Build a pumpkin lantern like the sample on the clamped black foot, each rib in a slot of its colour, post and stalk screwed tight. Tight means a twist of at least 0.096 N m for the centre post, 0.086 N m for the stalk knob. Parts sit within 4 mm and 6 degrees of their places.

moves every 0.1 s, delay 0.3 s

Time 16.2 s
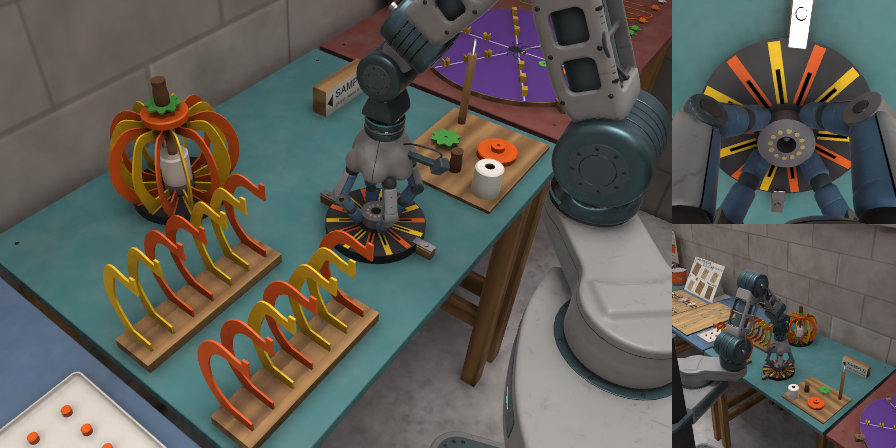C543 R518678448499600499403499478043t500471657i532500657m500533658r470500657e557556425

hold
hold
Rt500509497i486501495m500484494r513501495
Rt500503499i495500498m500495498r505500498
Rt500499500i501500500m500501500r499500500
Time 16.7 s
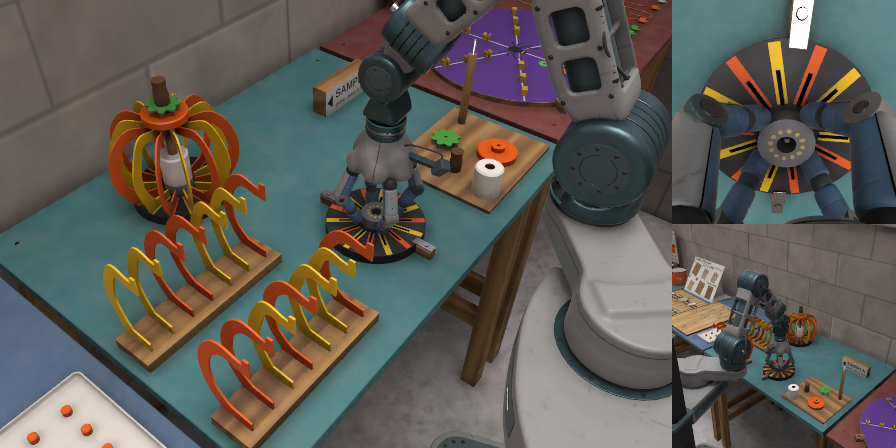C543 R518678448498600499403498478044t500471657i533500657m500534658r469500657e557556425

Rt500497500i503500500m500503500r497500500
Rt500495500i505500500m500504500r495500500
Rt500486500i511500500m500510499r489500500
Rt500485501i512500500m500507500r488500500
Rt500487501i511500500m500503500r489500500
R500500500t500491501i503500500r496500500
R500494500i497500500r501500500
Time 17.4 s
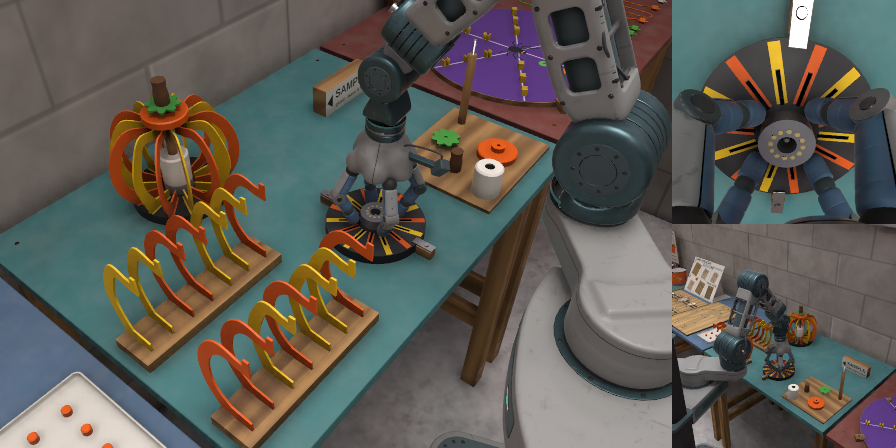C543 R518678448498600499403498478066t500458657i544500657m500543658r457500657e557556425

R502485500
R507473503t500504500
R515464506t500506500
R527464512i499500500r501500500
R538470517t500503500
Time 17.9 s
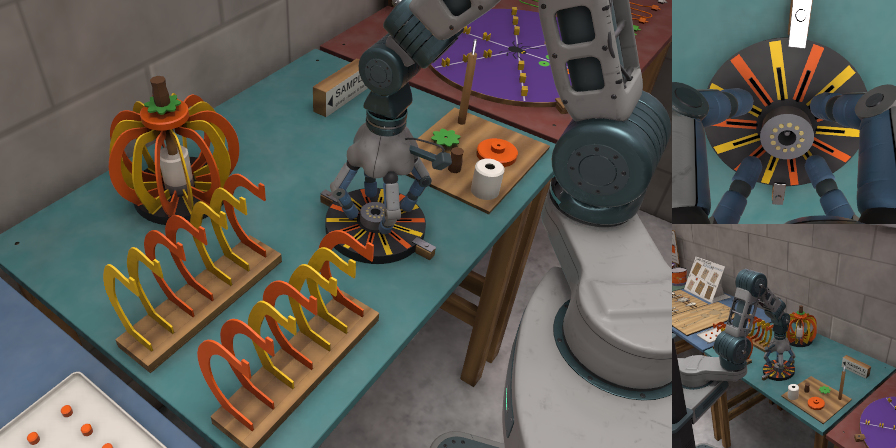C543 R520669449498600500403498478070t500453658i543500657m500543658r457500657e562553423

R545478521500500499500
R547485522500500498500
R548491522
R549495522
R550499522
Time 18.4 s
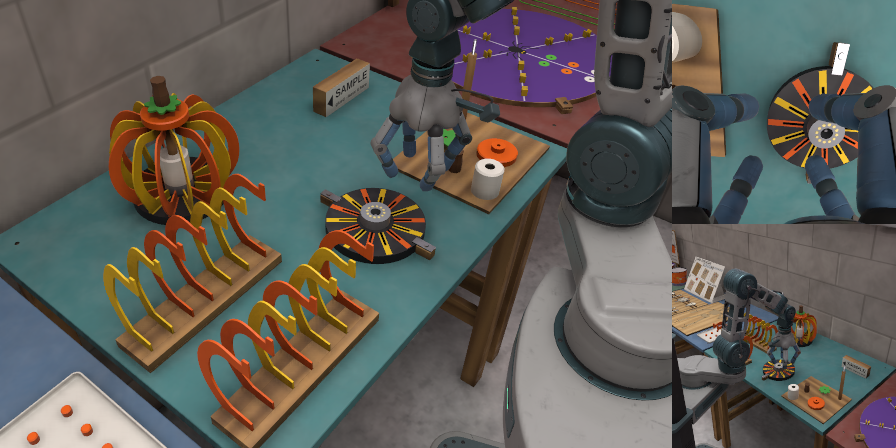C543 R539657458499600500403499477066t500457658i543500657m500543658r457500657e581549417

R547504522
R538513518
R528520513501500499500
R515521507e502505514
R505517502
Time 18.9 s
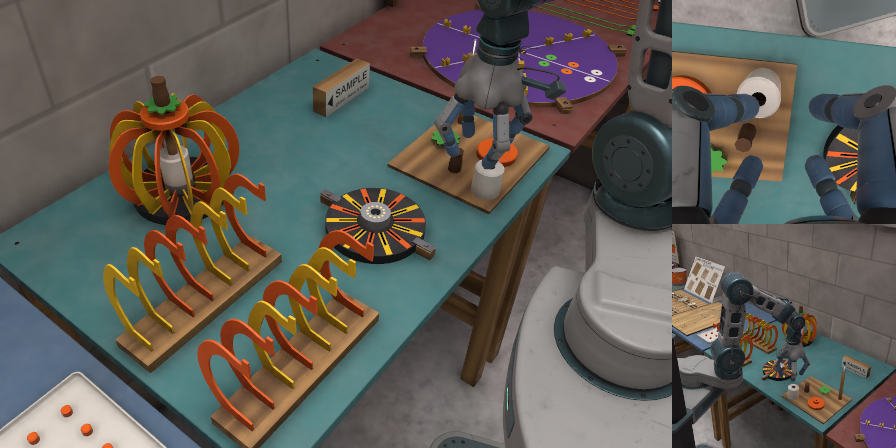C543 R563658469499600499403499477066t500457658i543500657m500543658r457500657e592549419

R500509500
hold
hold
hold
R500507500
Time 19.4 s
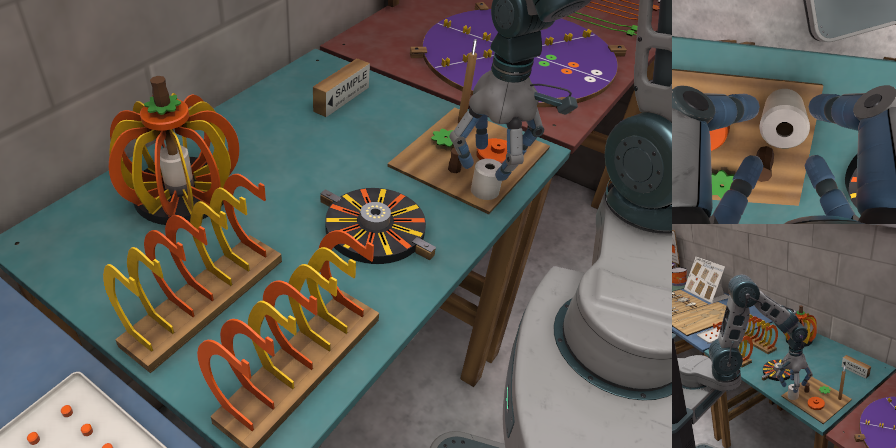C543 R567665471500600500403500477066t500457658i543500657m500543658r457500657e592551424

R500514499
R501516499
R500515500
R500509500
hold
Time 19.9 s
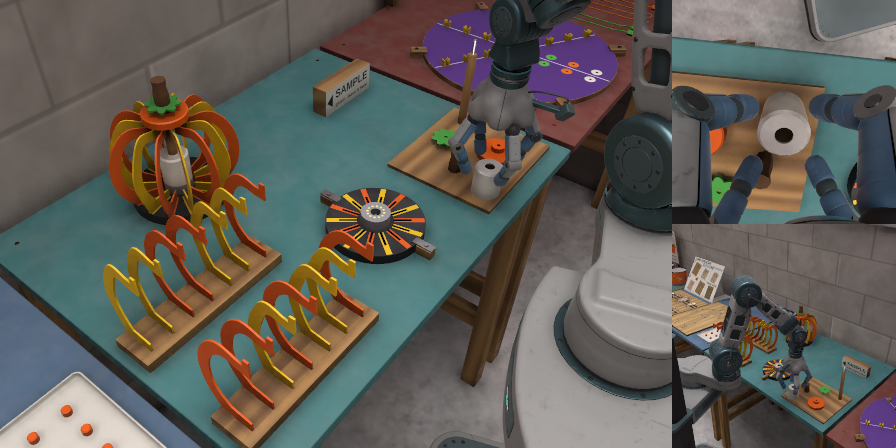C543 R567670471500600500403500477066t500457658i543500657m500543658r457500657e590552427

hold
hold
hold
Rt500505500i495500500m500495500r504500500
R500500500
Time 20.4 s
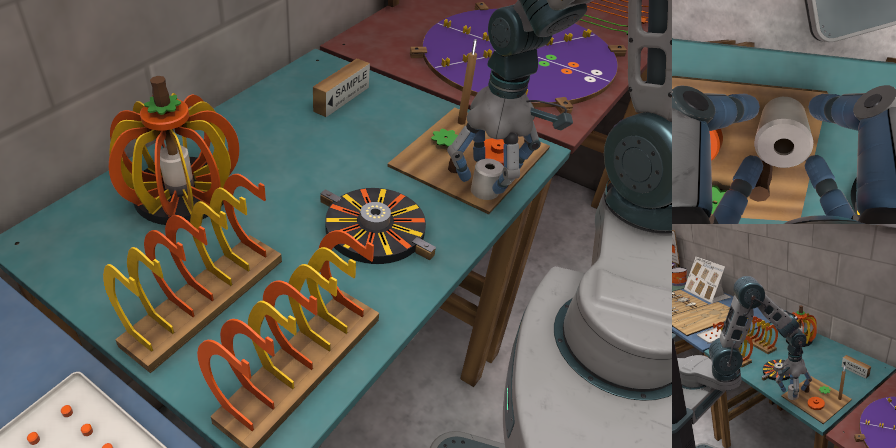C543 R567672471500600500403500477066t500457658i543500657m500543658r457500657e589553428

Rt500505500i495500500m500495500r504500500
Rt500505500i495500500m500495500r504500500
Rt500505500i495500500m500495500r504500500
Rt500505500i495500500m500495500r504500500
Rt500505500i495500500m500495500r504500500
Rt500501500i495500500m500499500r504500500
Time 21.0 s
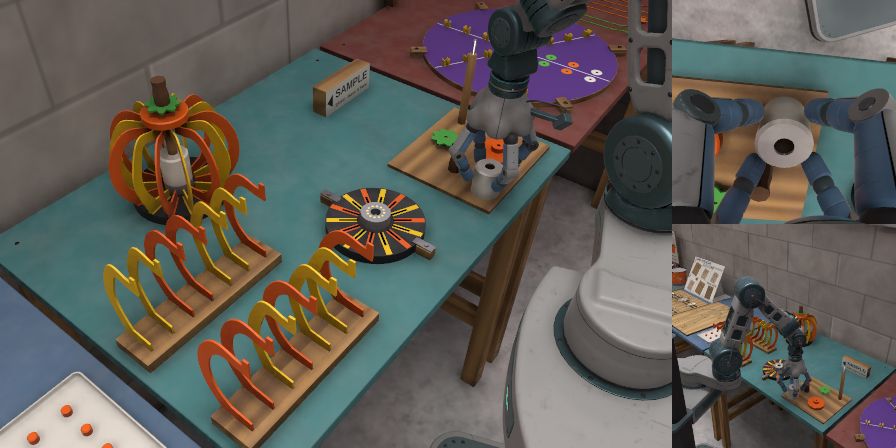C543 R567672471500600500403500477052t500465658i536500657m500536658r463500657e589553428

Ri501500500r504500501
Rt500504499i497500499m500495499r502500500
Rt500509497i489500496m500488496r508500497
Rt500513495i481500493m500481493r515500494
R500496500t500514494i480500492m500479491r518500492
R500489500t500513495r517500493
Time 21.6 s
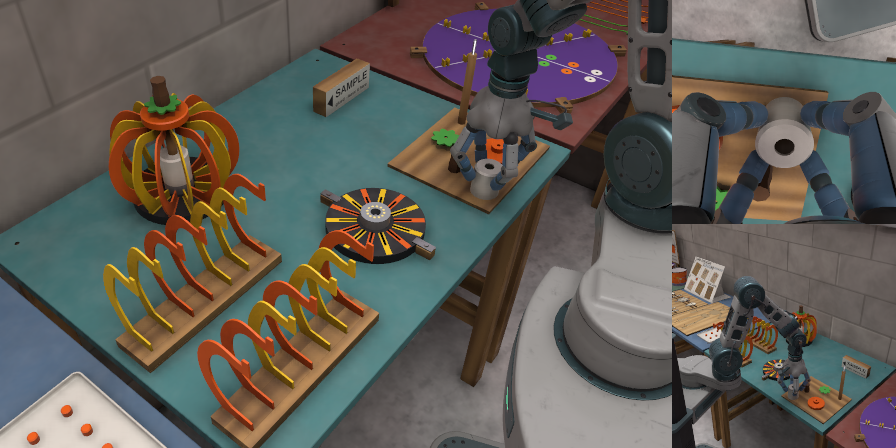C543 R567672471500600500403500477046t500468658i533500658m500533658r467500658e589553428

R495478498m500480492
R487468494
R475466489
R463471484
R455479480
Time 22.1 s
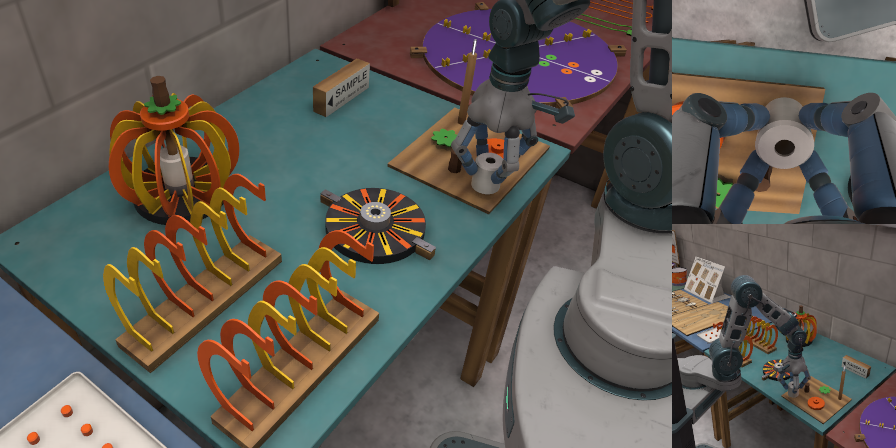C543 R566666470500600500403500478043t500470657i531500657m500532658r468500657e591550422

R451485478
R450490477
R449494477
R449499477
R450505478
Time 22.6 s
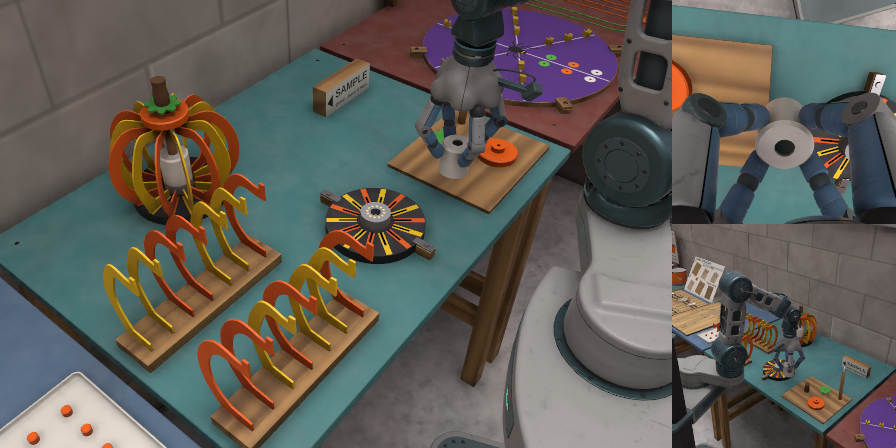C543 R545653460500600501403500478043t500470657i531500657m500532658r468500657e584549415

R458513481
R471522487
R485525493
R495522497
R499515499
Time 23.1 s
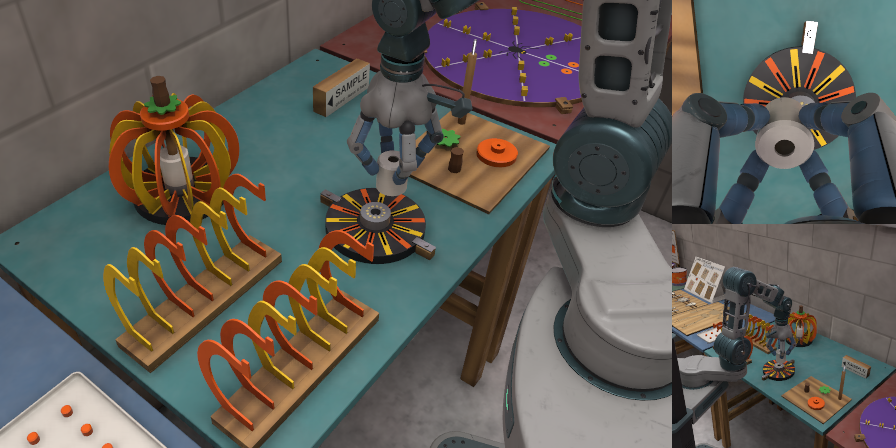C543 R520656449500600500403501478043t500470657i531500657m500532658r468500657e568550417

hold
hold
hold
hold
R501502501
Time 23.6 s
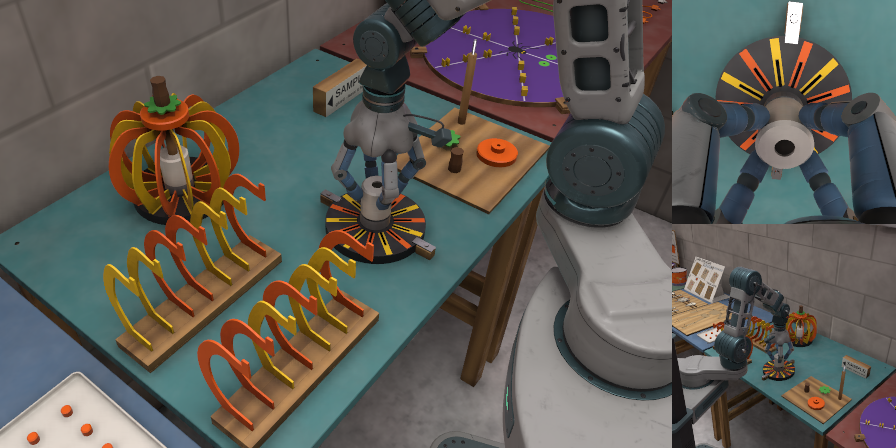C543 R517664448500600500403500477043t500470657i531500657m500532658r468500657e564551419

R501503501499500501500
R501503500
R500503500
hold
hold
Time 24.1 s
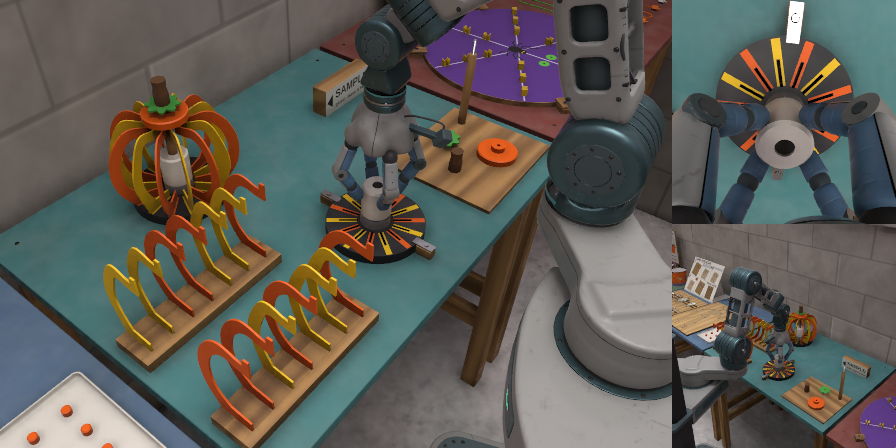C543 R518665448499600499403499478043t500470657i531500657m500532658r468500657e564552420

Rt500509497i486500494m501485494r513500495
Rt500503499i495500498m500495498r504500498
Rt500499500i501500500m500501500r499500500
Rt500497500i503500500m500503500r497500500
Rt500495500i505500500m500505500r495500500
Rt500490500i509500500m500509500r490500500
Rt500492500i507500500m500507500r493500500
Rt500496500m500504500
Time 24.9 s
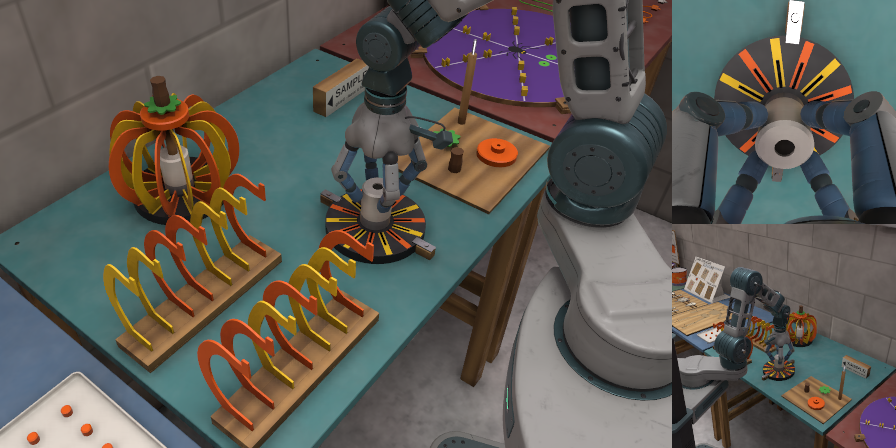C543 R518666448499600499403499477051t500466657i535500657m500535658r465500657e563552420

R500498500
R500492500e507500499
R501484501
R505470506500499499500
R508460512500496499500
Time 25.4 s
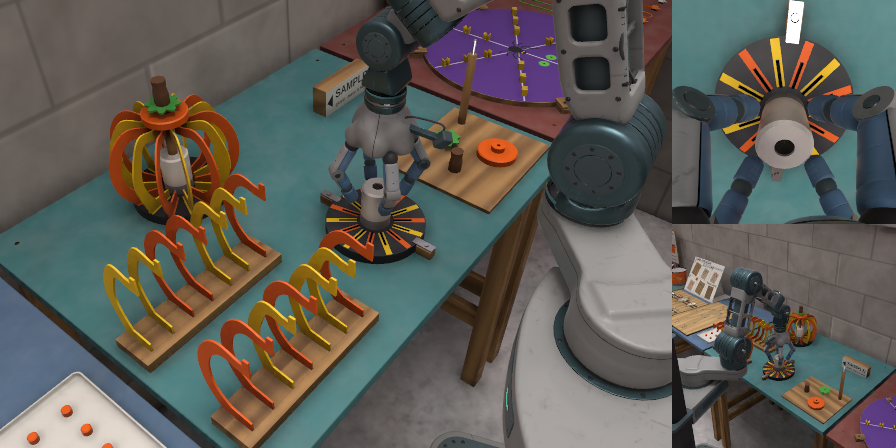C543 R518664448499600499403499477065t500458657i542500657m500542658r458500657e565552420

R514459523500492500500
R520463533500489500500
R525470541500486499500
R527476544500485499500
R528480546500484499500
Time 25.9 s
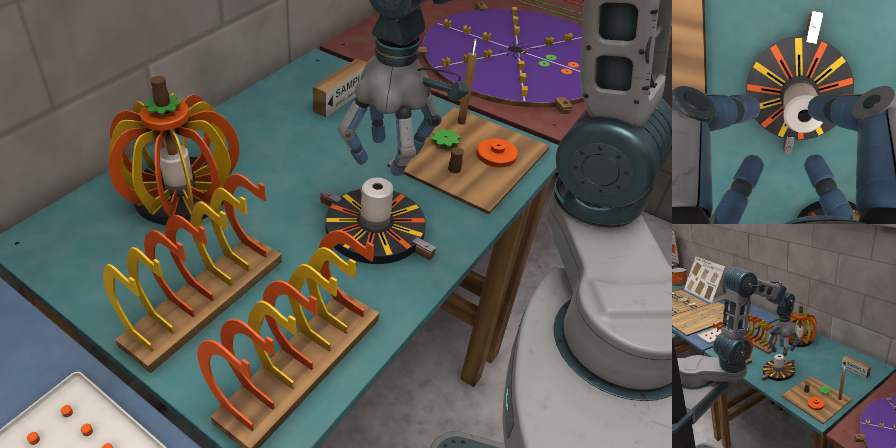C543 R523646457499600500405499467064t500458657i542500657m500542658r458500657e575550417

R528483546501484500500
R528485546501484500500
R529485546500484500500
R529486547500485499500
R529486547501485499500
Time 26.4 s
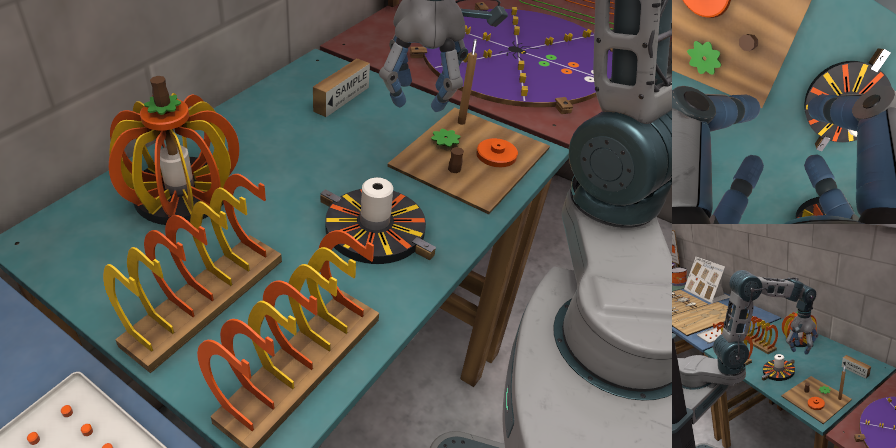C543 R540634484500600500421499439064t500458657i542500657m500542658r458500657e579551425

R528486546501484500500
R528488546501484500500
R529492547501484500500
R528496546501484500500
R523505539501487500500
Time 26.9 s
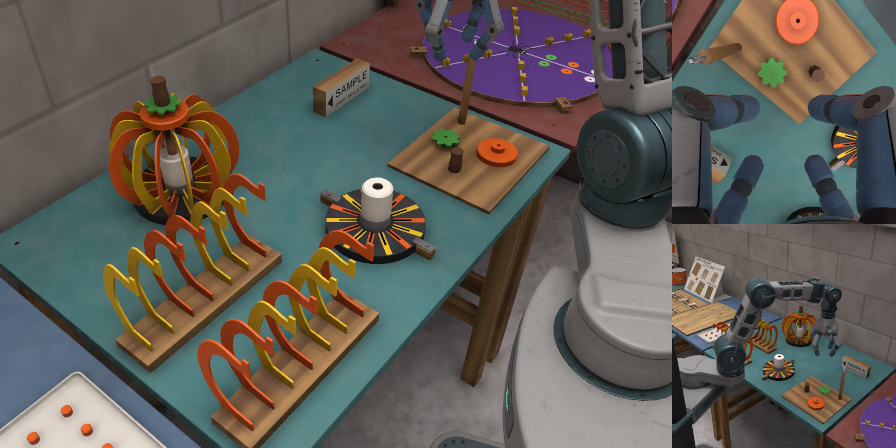C543 R553627506500600499440499420064t500458657i542500657m500542658r458500657e580558440

R516514529501490500500
R508518516e503514514
R502517505e503506505
R500510500501500500500
hold
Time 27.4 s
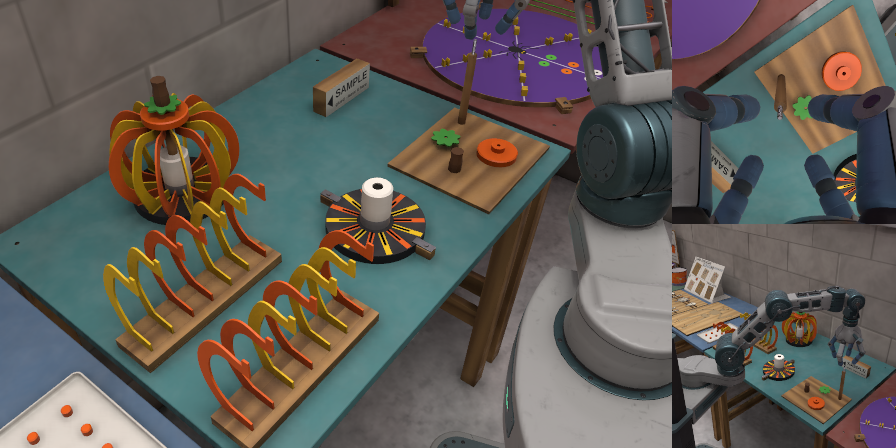C543 R564631524500600499458499409064t500458657i542500657m500542658r458500657e582569454

R499500500
hold
R499501500t500506500i494500500m500493500r505500501
R500506500t500512500i488500500m500487500r511500501
R500513499t500512500i488500500m500487500r511500500
R500520499t500502499i498500499m500497499r503500499
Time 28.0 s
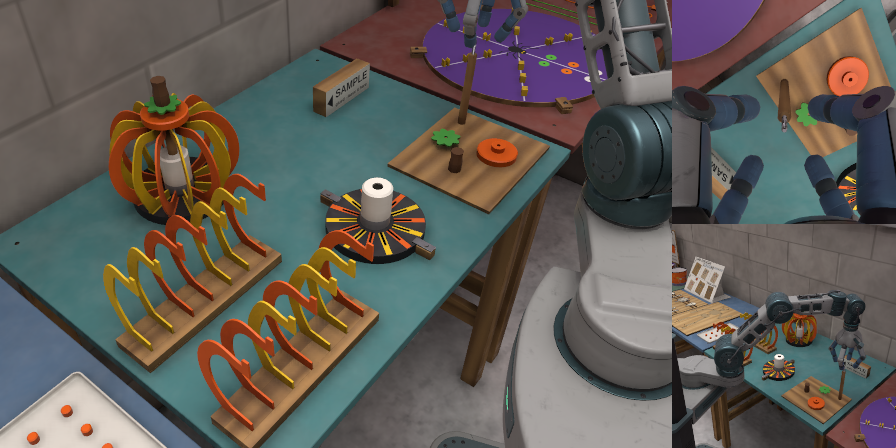C543 R564634524500600500458500409057t500462658i539500657m500539658r461500658e582569454

R500524500t500505498i492500497m500491497r509500497
R500525500t500502500i497500499m500496499r503500499
R500525500t500507498i491500497m500490497r509500497
R500526500t500509497i487500495m500487495r513500495
R500525500t500510496i485500494m500485493r515500494
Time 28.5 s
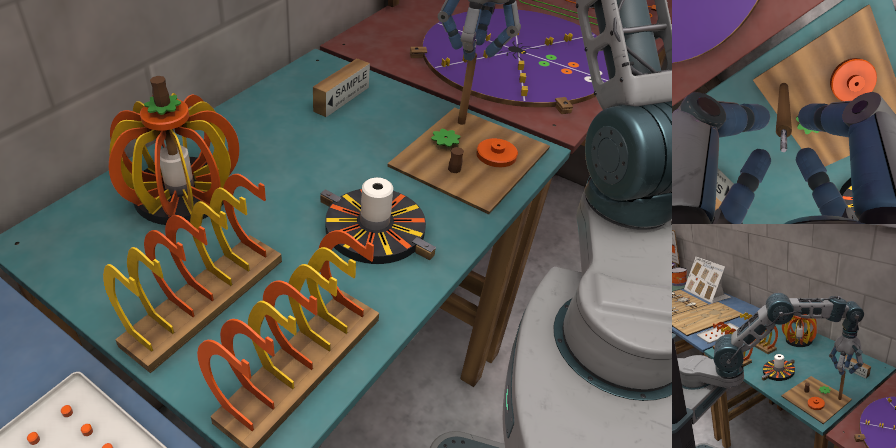C543 R564646524500600500458500409035t500472657i527500656m500526656r472500656e583570455

R500521500500500500500t500497502i504500502m500504502r496500502
R500516500t500492504i510500506m500512506r490500506
R500509500i511500506m500513506r489500506
Rr495500503
hold
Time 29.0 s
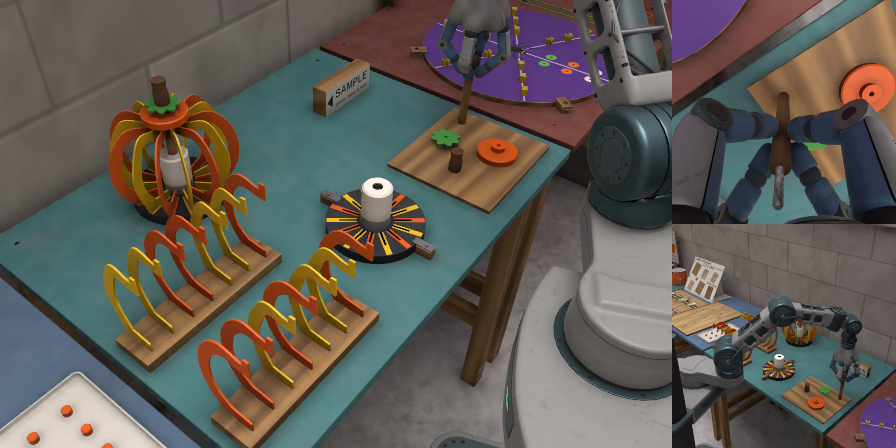C543 R564656524500600500458500409027t500475656i522500655m500521655r477500655e582573457

R500500500i501500500m500501500
hold
R500499500
R500494500
R500489500
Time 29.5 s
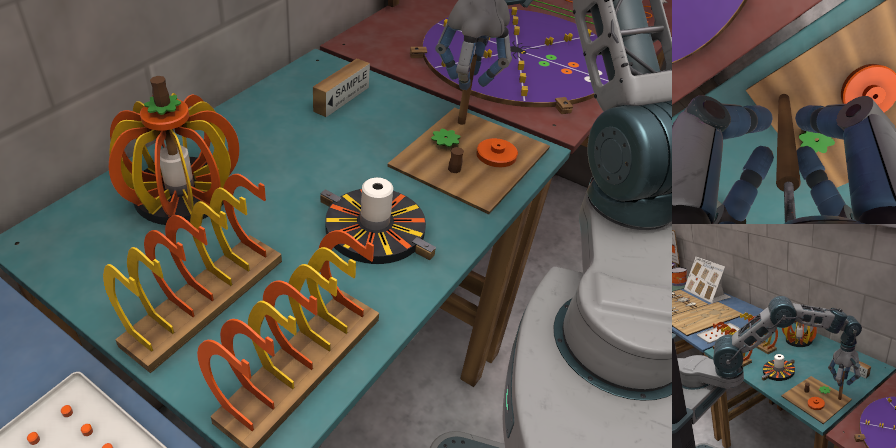C543 R564657524500600500458500409036t500472657i528500658m500528658r472500658e582573457

R500481500
R500474500
R500471499
R500472499
R500472500
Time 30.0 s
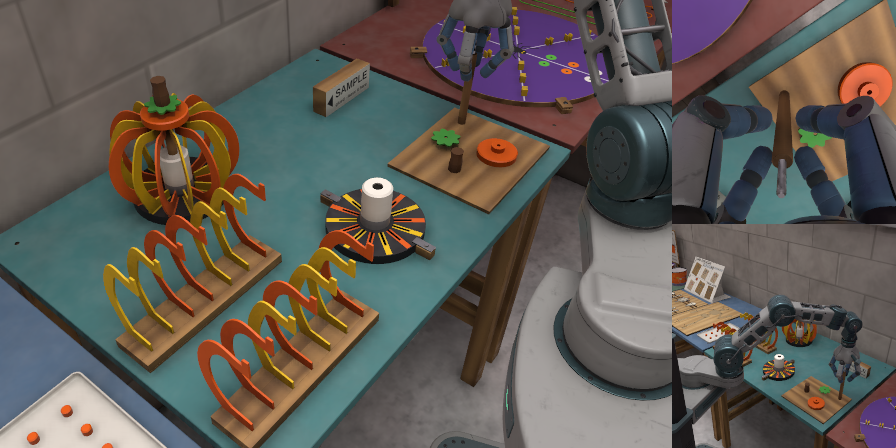C543 R564649524500600500458500409036t500472658i528500658m500528658r472500658e583571455

R500473500
R500478499
R500485499
R500493500
hold
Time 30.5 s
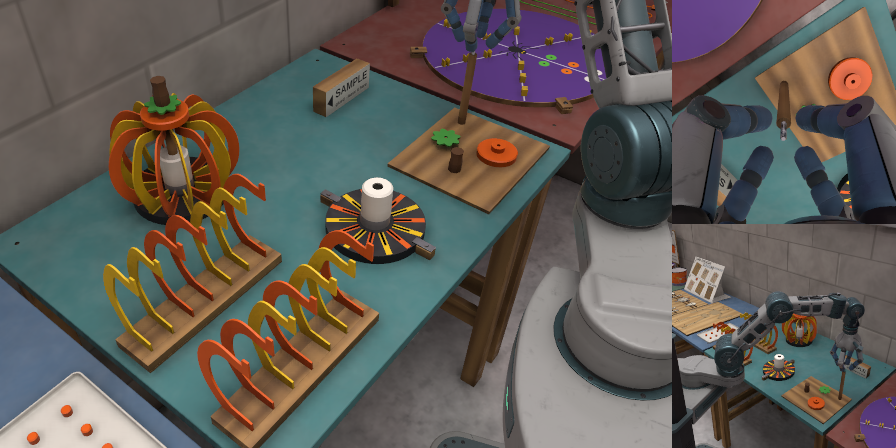C543 R564635524500600500458500409036t500472658i528500658m500528658r472500658e582568454

hold
hold
R500506500
R500513500
R500520500e504505502
R500524500
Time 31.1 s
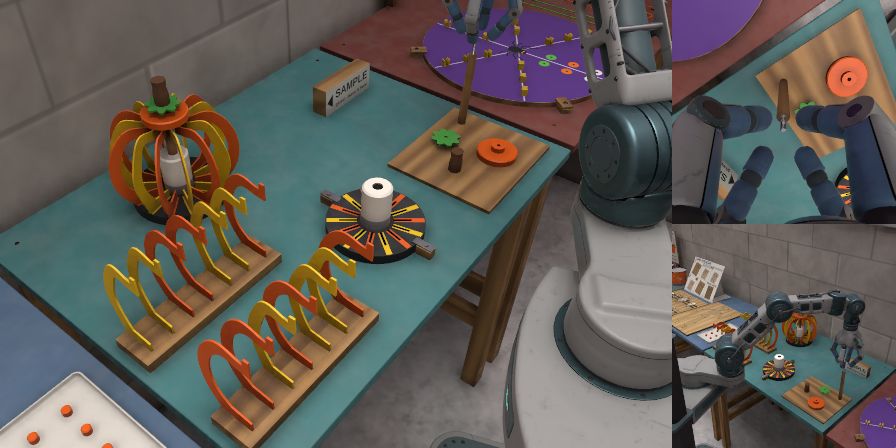C543 R564634524500600500458500409036t500472658i528500658m500528658r472500658e582568454

R500526500
R499526500
R500526500
R501525500
R500521500
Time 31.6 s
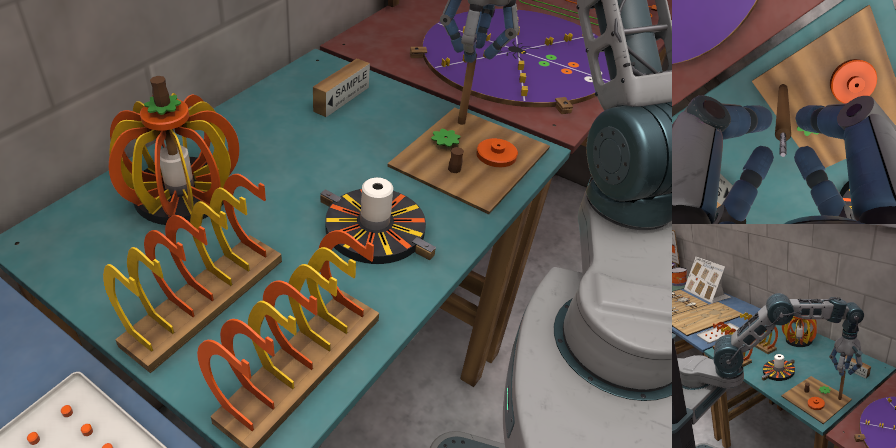C543 R564645524500600500458500409036t500472658i528500658m500528658r472500658e583571455

R499517500
R500509500
hold
hold
hold
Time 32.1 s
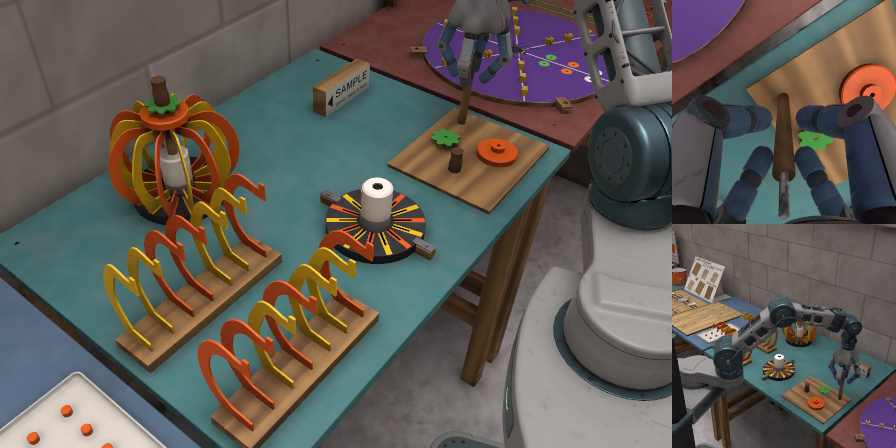C543 R564657524500600500458500409036t500472658i528500658m500528658r472500658e583573457

Rt500505500i495500500m500495500r506500500
hold
Rt500505500i495500500m500495500r507500499
Rt500505500i495500500m500495500r507500499
Rt500505500i495500500m500495500r506500500
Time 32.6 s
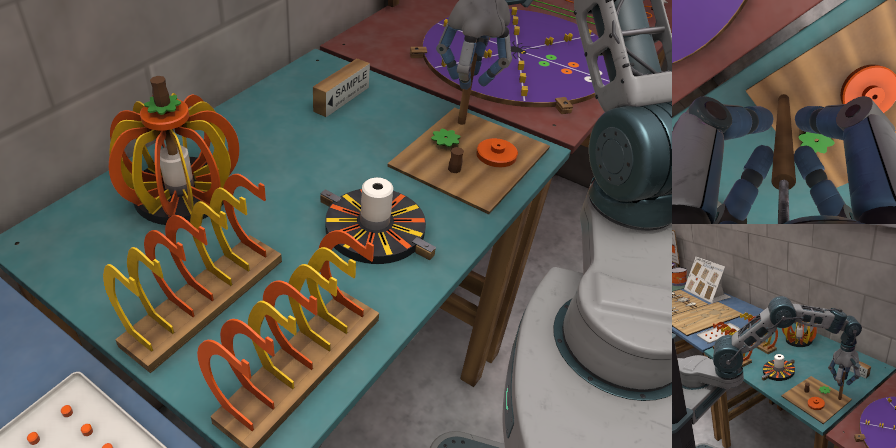C543 R564657524500600500458500409029t500476658i525500658m500524658r476500658e583573457

Rt500505500i495500500m500495500r505500500
Rt500505500i494500500m500495500r505500500
Rt500505500i494500500m500495500r505500500
Rt500506500i499500500m500494500r501500500
Rt500504498i494500497m500494497r506500497
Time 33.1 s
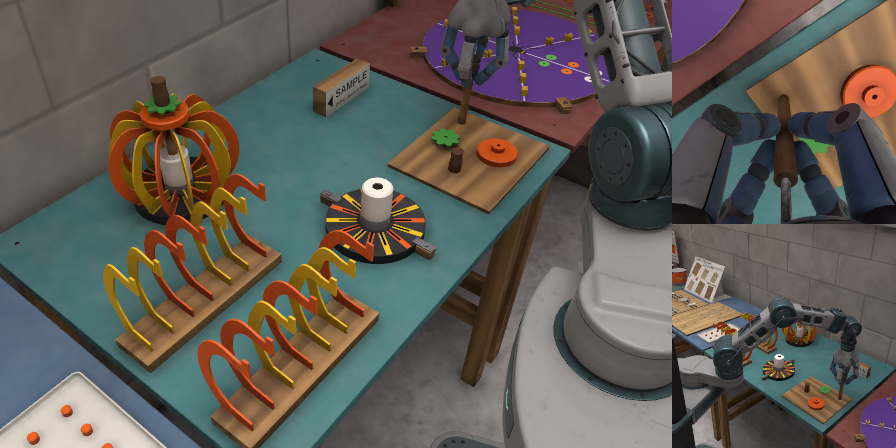C543 R564657524500600500458500409014t500484658i517500658m500517658r485500658e583573457

Rt500509495i485500492m500486492r515500492
Rt500514491i477500486m500478486r522500486
R500499500t500514491i477500486m500477486r523500486
R500492500
R499483499m500478487r522500487
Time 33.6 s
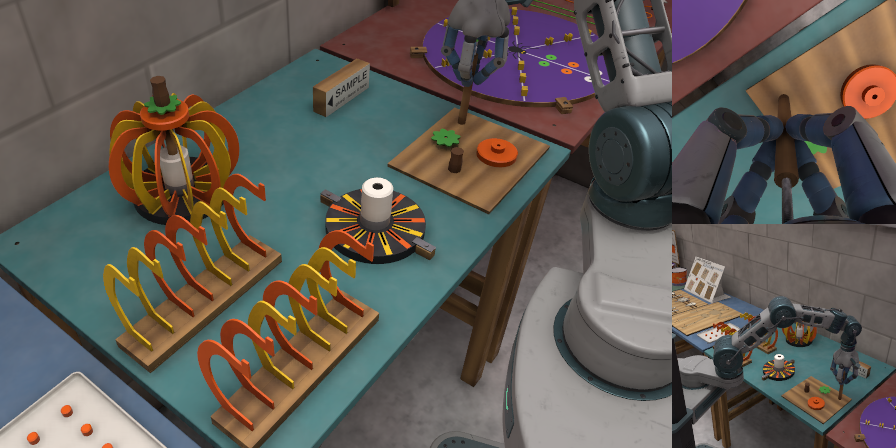C543 R564657524500600500458500409010t500486657i515500657m500515657r486500657e583573457

R497470496500498500500
R494460490500495500500
R487459479500491500500
R480464467500487500500
R475472459499483500500
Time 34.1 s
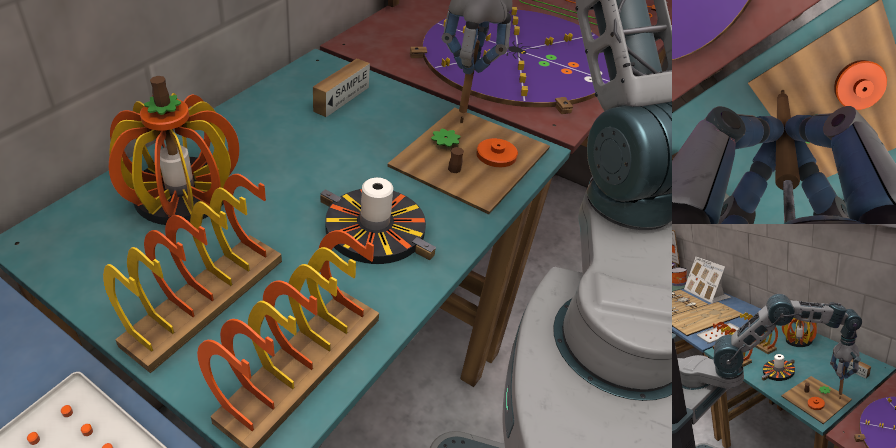C543 R563645522500600500461500408010t500486657i515500657m500515657r487500657e583569453

R473478455499481500500
R472485454499480500500
R471488453499480500500e502486471
R470490452499480499500e502489473
R470491452499480500500
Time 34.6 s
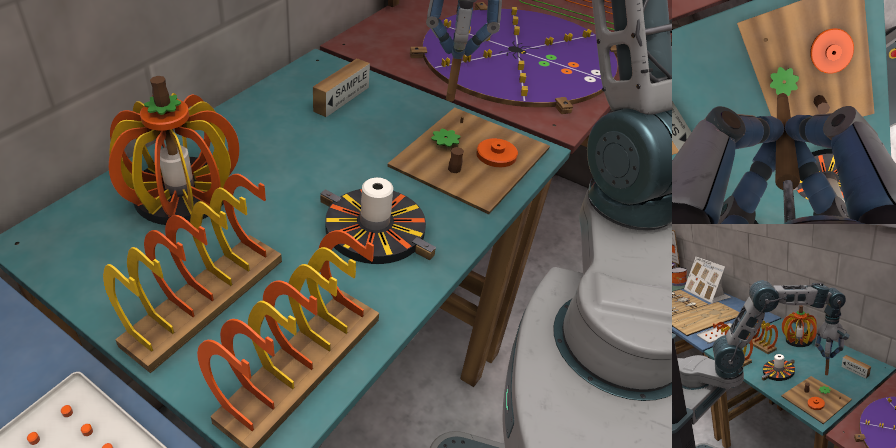C543 R549631499500600501494501400010t500486657i515500657m500515657r487500657e582557436

R470492451499479500500
R470492452499479500500
R470493452499480500500
R470494452499480500500
R470498452499479500500
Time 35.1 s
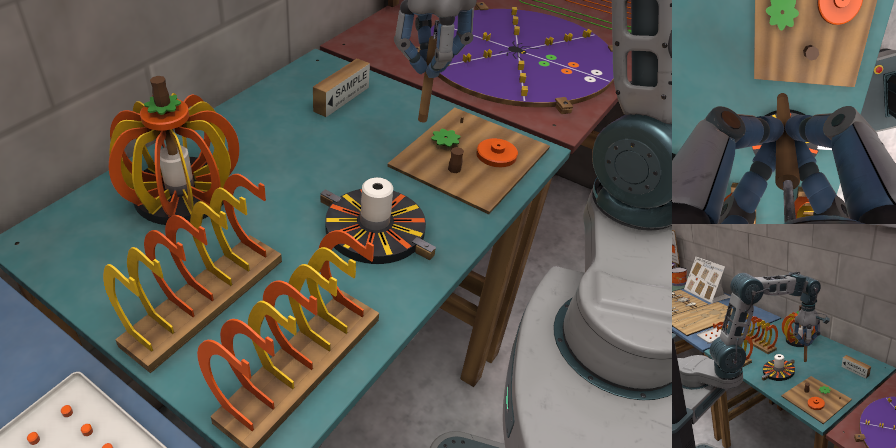C543 R535626476500600501528501404010t500486657i515500657m500515657r487500657e583551422

R471504454499480500500
R477513462499484500500
R483520473499489500500
R491521486499494500500
R497518496
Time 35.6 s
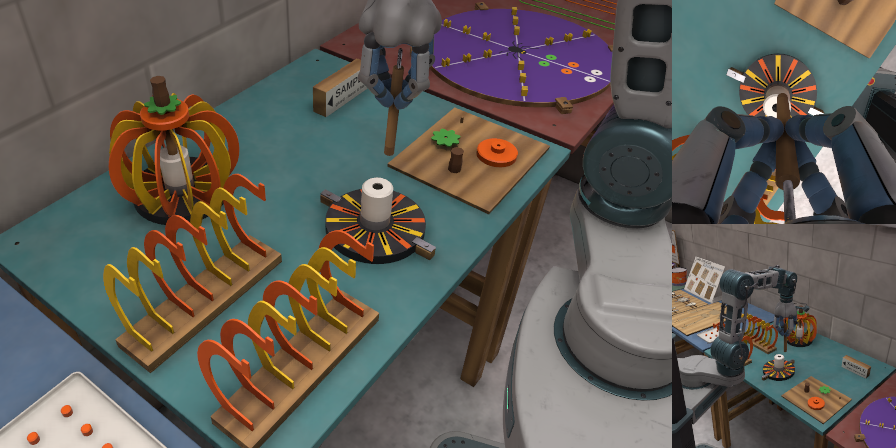C543 R519628450501600500561500421010t500486657i515500657m500515657r487500657e581549415

R500511500
R501504500500500501500
hold
Rt500513493m500478486
hold
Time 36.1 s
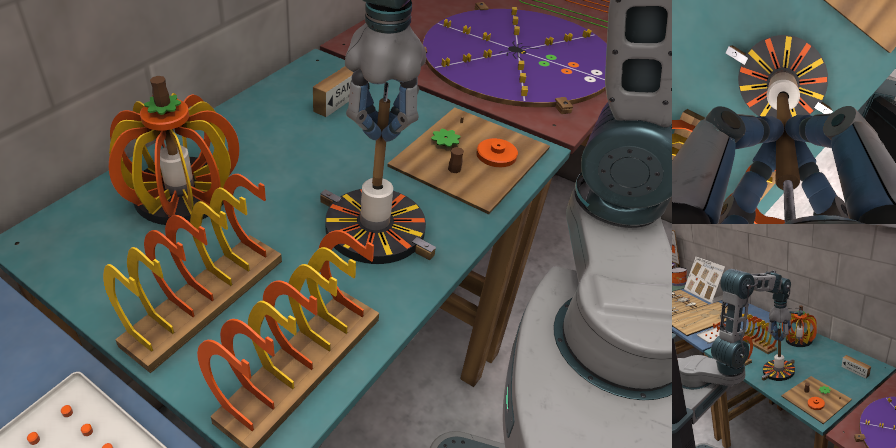C543 R518635448500600500564499423010t500486657i515500657m500515657r487500657e578550415

R501502500
R502504500500501500500
R501504500500508500500
R500503500500515500500
R500502499500518500500
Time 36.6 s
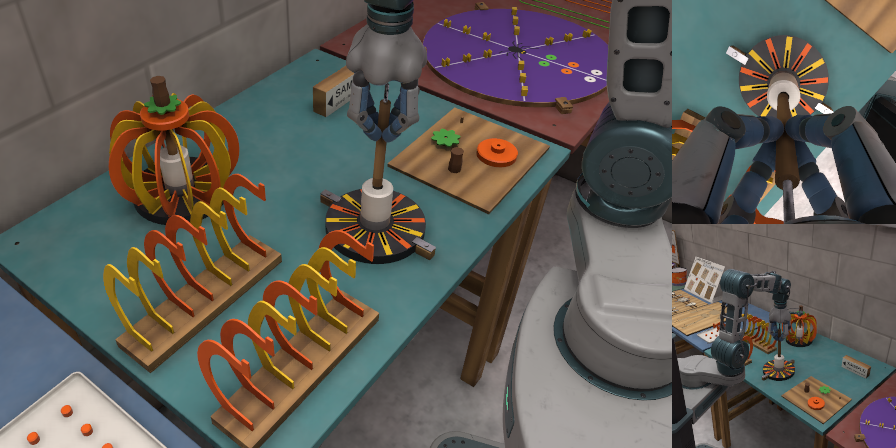C543 R518636448500600500563500422010t500486657i515500657m500515657r487500657e579550415

R500501499500518500500
R500501500500517500500
R499501500500514500500
R499501500500508500500
hold
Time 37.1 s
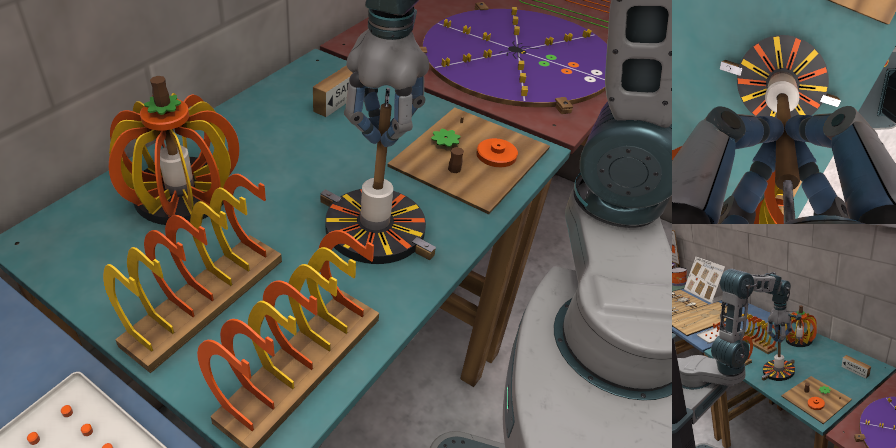C543 R518637448500600500535500406010t500486657i515500657m500515657r487500657e578549415

hold
hold
R500507500500500499500
R500514500
R499520501500500499500
R499522501499500499500
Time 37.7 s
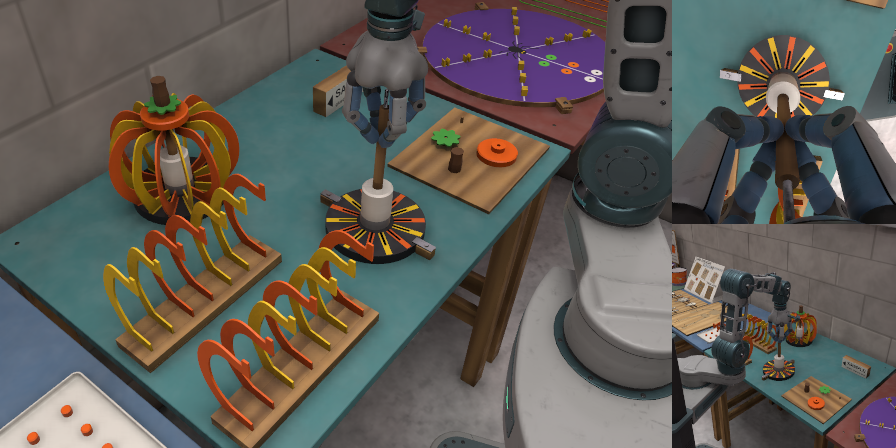C543 R518637448500600500531500405010t500486657i515500657m500515657r487500657e578550415

R499521501
R499516500
R500509500500500500500
hold
hold
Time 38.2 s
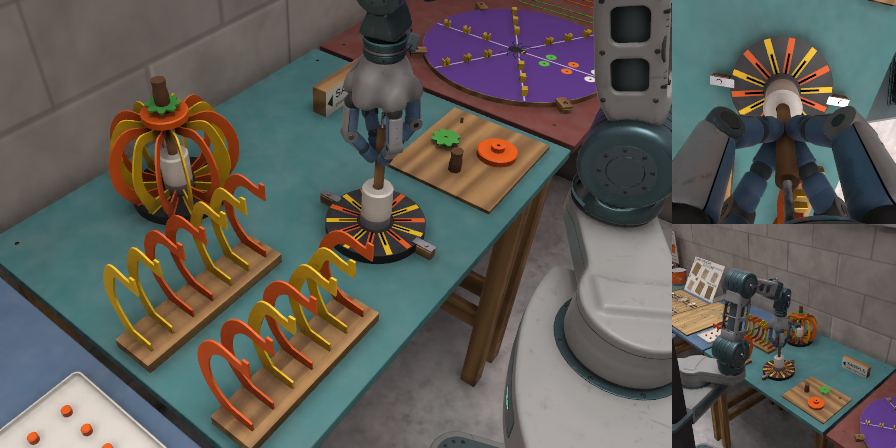C543 R517649448502600499531498405010t500486657i515500657m500515657r487500657e573551418

Rt500512494m500477486
hold
hold
R500501500500502500500
R500502500500508500500
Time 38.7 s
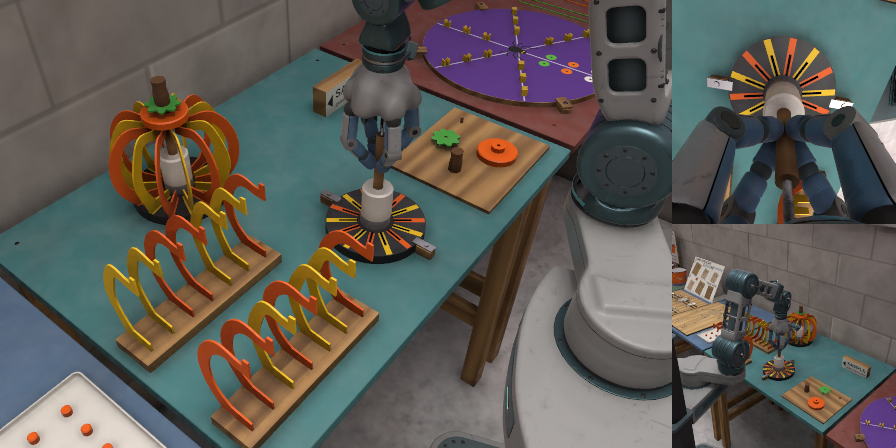C543 R517649448502600499531498405010t500486657i515500657m500515657r487500657e572551418

R500502500500515500500e500503502
R499502500500518500500
R500502500500518500500
R500502500500517500500
R500503500500514500500
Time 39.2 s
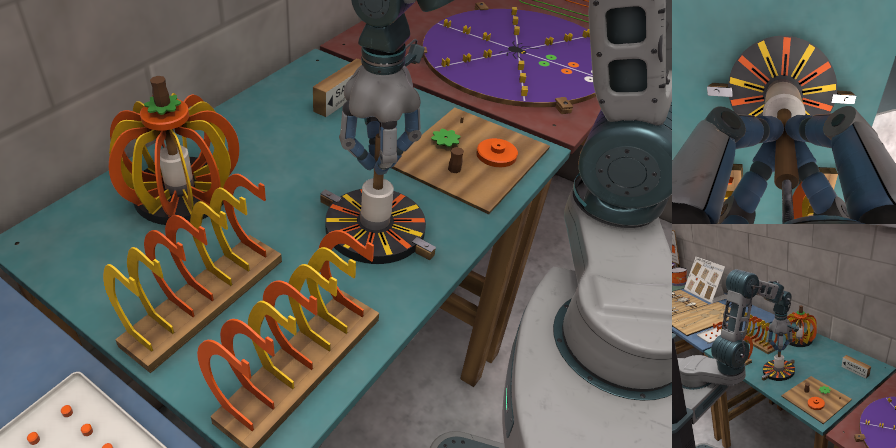C543 R517650448502600498513498401010t500486657i515500657m500515657r487500657e572552418

R501503500500508500500
hold
hold
R500500500
R500498500
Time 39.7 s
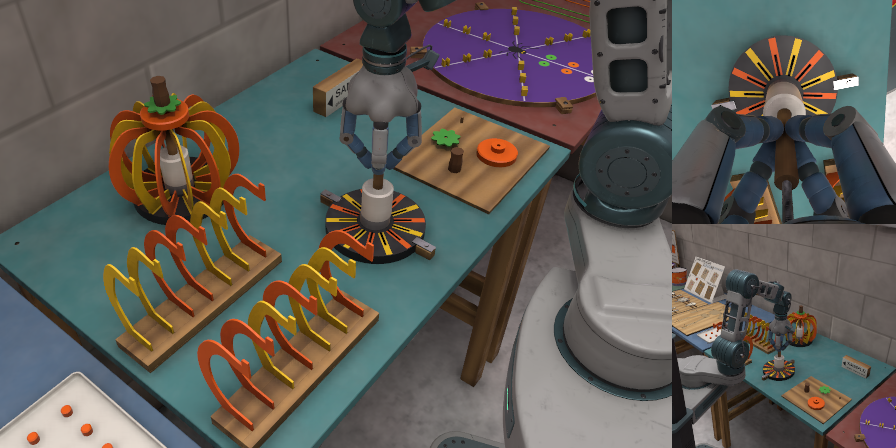C543 R517650448501600498493498400010t500486657i515500657m500515657r487500657e573552418

R500499500
R500501499500501500500
R500503499500508500500
R499503500500515500500
R500504500500518500500
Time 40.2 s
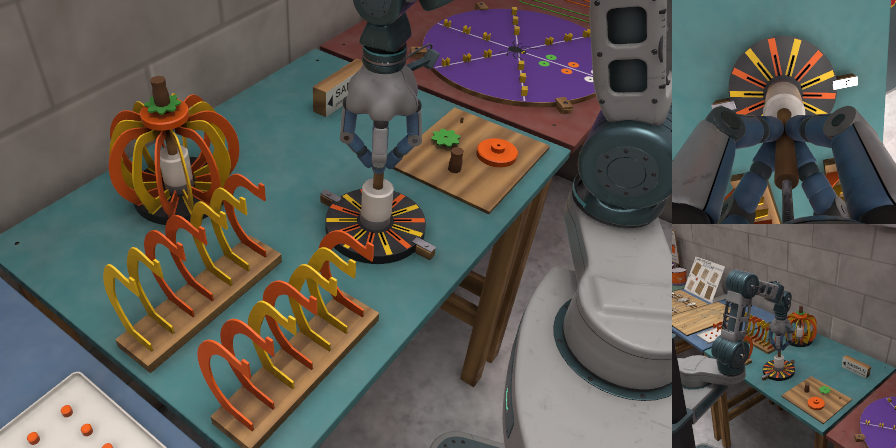C543 R518650448501600498492498400010t500486657i515500657m500515657r486500657e573552418

R500504500499519500500
R501505500499517499500
R501505500500514499500
R501505500500509500500
hold
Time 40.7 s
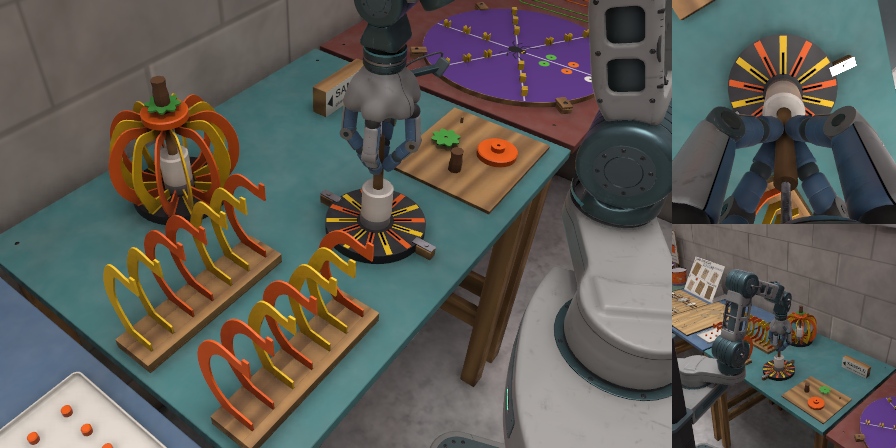C543 R517650448501600498461498408010t500486657i515500657m500515657r486500657e572551418

hold
hold
R500501499
R500498499
R499500500
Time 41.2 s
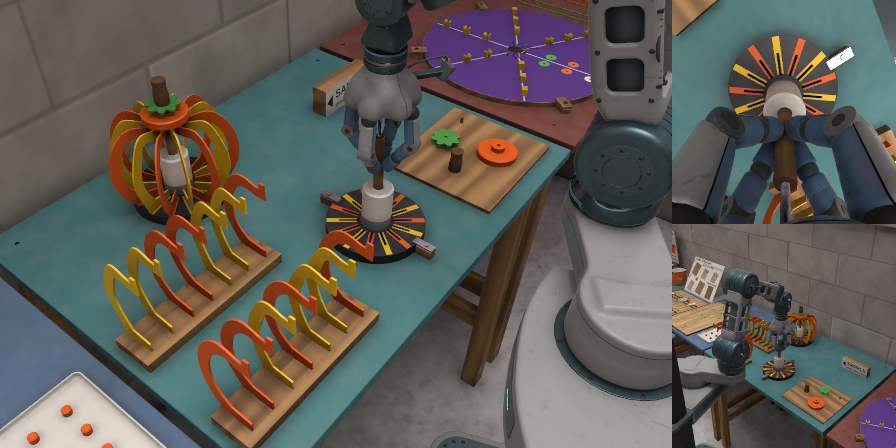C543 R517650448500600498456498410010t500486657i515500657m500515657r486500657e572551418

R499503501500501500500
R499504501500508500500
R500505501500515500500
R501506501500518500500
R501506500500519499500
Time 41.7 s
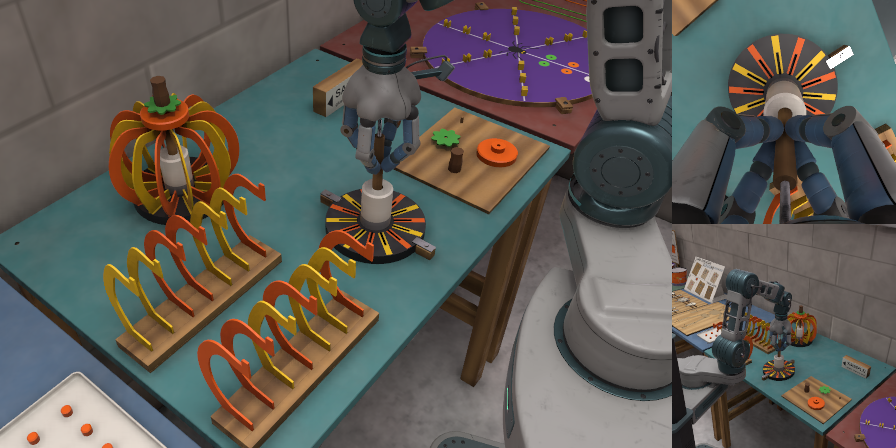C543 R517650448500600498449498414010t500486657i515500657m500515657r486500657e572551418

R500507500500517499500
R500507500500514500500
R501507500500509500500t500514492m500479487
hold
hold
